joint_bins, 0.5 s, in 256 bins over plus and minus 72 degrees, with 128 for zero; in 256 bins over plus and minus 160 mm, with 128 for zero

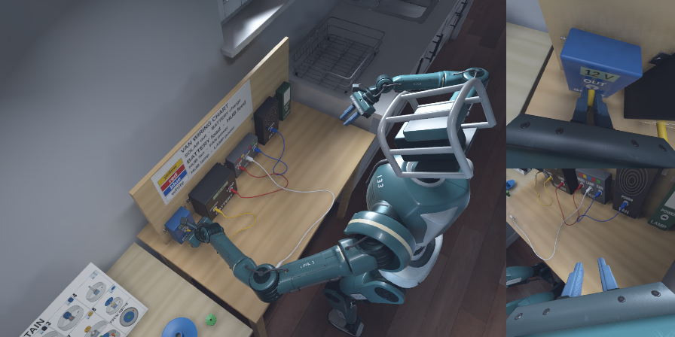R joints 76 98 -86 123 -69 45 -38, 391 -323 208, 42 52 -75, 78 -62 0, 28. L joints 69 50 -90 65 -119 30 34, 665 398 69, 68 1 -73, 3 -100 0, 12. Torso joints 451. Base. Camera 44 682 1314, 39 -43 -81, -81 -58 -7

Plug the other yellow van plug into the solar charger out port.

128 128 128 128 128 128 128 64 128 124 128 120 134 127 121 0 128 128 128 128
